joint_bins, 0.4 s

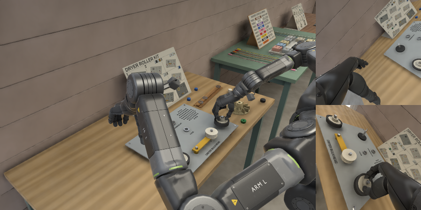R joints 83 61 -105 124 49 -45 44, 405 -178 75, 1 -1 -100, 83 56 0, 19, tips 15 30 124, 23 64 125, 6 64 125, -10 43 56, -22 42 51. L joints 58 73 -28 109 81 -86 14, 438 379 305, 0 0 -100, -97 25 0, 96, tips 15 12 123, 21 -106 124, 4 -106 125, -13 -107 122, -28 -104 102. Torso joints 360. Base. Camera -23 797 774, 56 -65 -52, -76 -65 -1

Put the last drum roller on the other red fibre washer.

127 128 128 128 126 129 128 63 128 116 131 129 135 130 128 136 131 128 128 128 128 128 128 128 128 128 128 128 128 128 255 128 128 128 128 128 128 128 128 128 128 128 128 128 128 128 128 128 128 128
